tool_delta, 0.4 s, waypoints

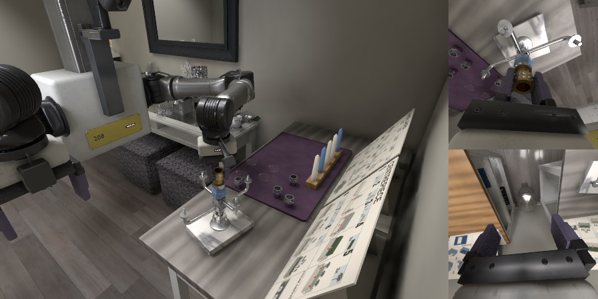R -282 261 297, 0 100 0, 62 0 79, 94. L -25 383 561, 0 100 0, -99 0 -11, 33. Base. Camera 593, -1 48 88, 100 2 0

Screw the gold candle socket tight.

R500500500 L500499500500500596468
